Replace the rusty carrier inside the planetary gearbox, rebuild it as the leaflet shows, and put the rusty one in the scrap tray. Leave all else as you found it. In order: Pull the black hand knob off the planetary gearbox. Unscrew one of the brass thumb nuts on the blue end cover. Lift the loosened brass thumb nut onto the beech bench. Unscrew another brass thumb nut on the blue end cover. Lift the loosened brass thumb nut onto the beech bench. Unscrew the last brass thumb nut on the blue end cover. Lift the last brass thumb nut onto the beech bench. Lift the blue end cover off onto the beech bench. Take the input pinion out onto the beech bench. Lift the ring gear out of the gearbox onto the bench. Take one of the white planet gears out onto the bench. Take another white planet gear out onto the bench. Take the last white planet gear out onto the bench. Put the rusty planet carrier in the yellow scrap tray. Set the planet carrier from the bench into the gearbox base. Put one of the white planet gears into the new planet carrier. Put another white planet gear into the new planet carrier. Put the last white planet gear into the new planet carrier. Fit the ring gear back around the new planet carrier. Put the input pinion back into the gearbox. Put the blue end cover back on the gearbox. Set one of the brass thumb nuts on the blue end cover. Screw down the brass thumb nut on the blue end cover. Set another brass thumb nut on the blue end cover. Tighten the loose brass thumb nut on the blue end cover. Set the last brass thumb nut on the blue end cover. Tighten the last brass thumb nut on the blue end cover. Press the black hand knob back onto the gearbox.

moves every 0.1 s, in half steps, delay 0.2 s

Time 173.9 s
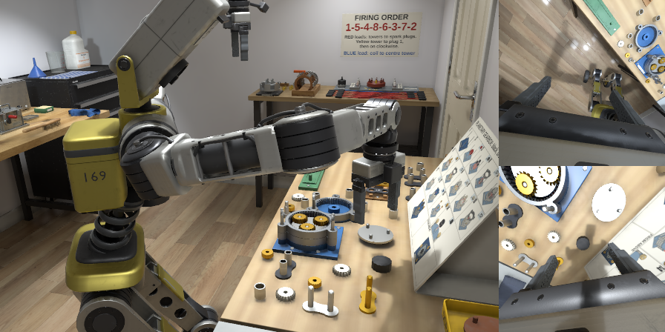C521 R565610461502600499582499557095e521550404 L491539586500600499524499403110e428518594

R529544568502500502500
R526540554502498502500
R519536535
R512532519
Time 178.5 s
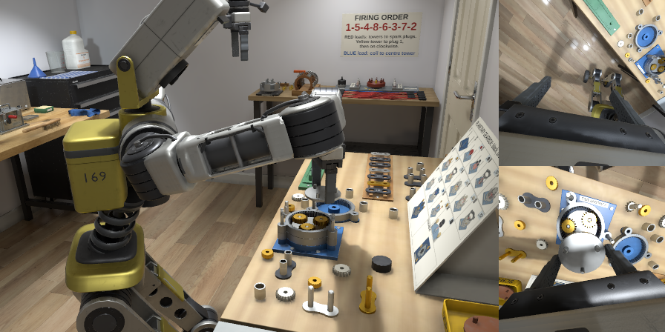C521 R539607483501600500481500598083e523547412 L491539586500600499524499403110e428518594

R486542499
R492534501
R498520500
hold
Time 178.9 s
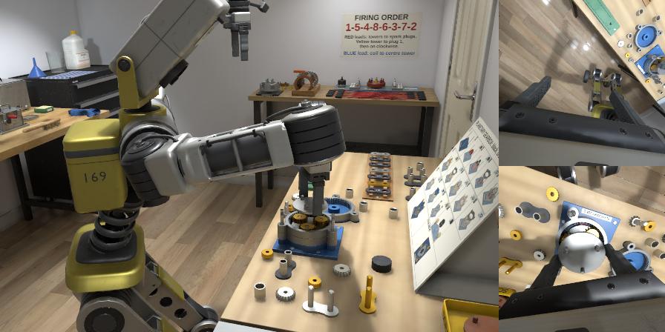C521 R533615483500600500478500597083e524550411 L492539586500600499524499403110e428518594

hold
R500498500
hold
R500502500
R502508500498502498500
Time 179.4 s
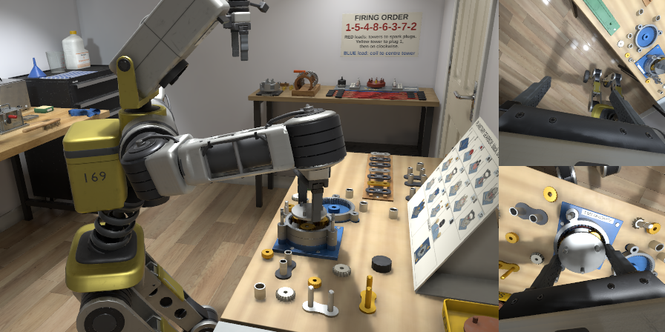C521 R532618483500600500478500597083e524552412 L491539586500600499524499403110e428518594

R502510500498504498500
R502508500
R500506500
R500506500
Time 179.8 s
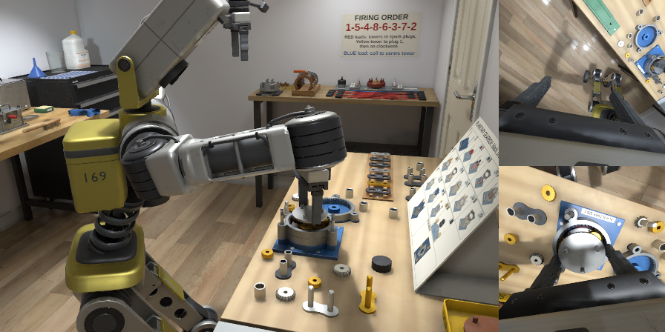C521 R533620483501600499479501598083e525552412 L492539586500600499524499403110e428518594

R498506500
hold
hold
R500504500500492502500
